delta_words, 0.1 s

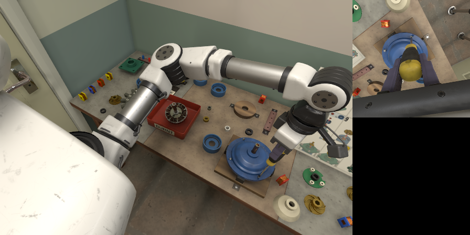R 273 471 268, -1 100 0, -78 -1 -62, 30. Base. Camera 1499, 0 77 63, 100 1 0

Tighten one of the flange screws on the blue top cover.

R right 1 down 3 near 2 tipnear 1 cw 31 close 10 B500500500
